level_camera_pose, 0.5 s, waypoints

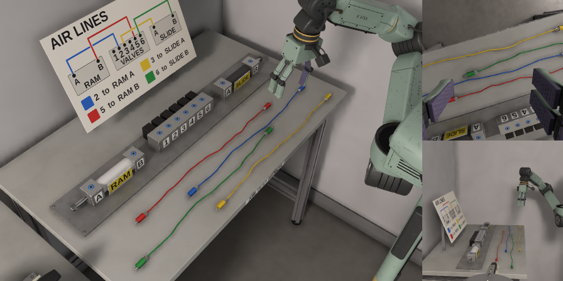R 211 788 957, -14 99 -5, -81 -14 -57, 88. Base. Camera 1879, 0 72 69, 100 0 0
R553697489486599495419486443088 B500500500

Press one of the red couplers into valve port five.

R549720506471596500404471495028
